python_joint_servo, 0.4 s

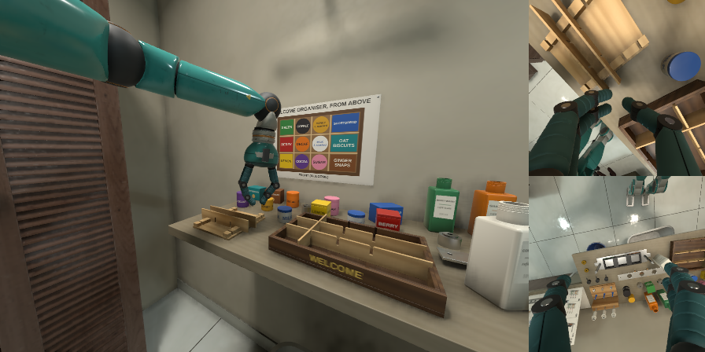R joints 137 70 -92 67 118 -115 -61, 476 -305 427, 0 1 -100, 0 100 1, 126, tips 0 -75 146, 12 74 147, -12 74 147. L joints 98 73 -90 82 -78 85 -5, 514 367 93, -9 6 -99, 83 -55 -11, 13, tips 0 16 145, 12 -14 146, -12 -14 146. Torso joints 469. Base. Head 40 8. Camera 178 60 219, 76 64 -14, 64 -77 0
right.servo_j([2.383, 1.214, -1.599, 1.167, 2.062, -2.006, -1.056])
right.gripper.move(0.126)
right.move_thumb(0.000, -0.075, 0.146)
right.move_index(0.012, 0.074, 0.147)
right.move_middle(-0.012, 0.074, 0.147)
left.servo_j([1.708, 1.270, -1.573, 1.437, -1.354, 1.476, -0.089])
left.gripper.move(0.013)
left.move_thumb(0.000, 0.016, 0.145)
left.move_index(0.012, -0.014, 0.146)
left.move_middle(-0.012, -0.014, 0.146)
torso.move(0.469)
base.move(0.000, 0.000, 0.000)
head.move(0.700, 0.141)

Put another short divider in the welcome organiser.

right.servo_j([2.383, 1.214, -1.599, 1.166, 2.061, -2.007, -1.058])
left.servo_j([1.645, 1.453, -1.580, 1.395, -1.287, 1.462, 0.260])
left.move_thumb(0.000, 0.015, 0.145)
left.move_index(0.012, -0.015, 0.146)
left.move_middle(-0.012, -0.015, 0.146)
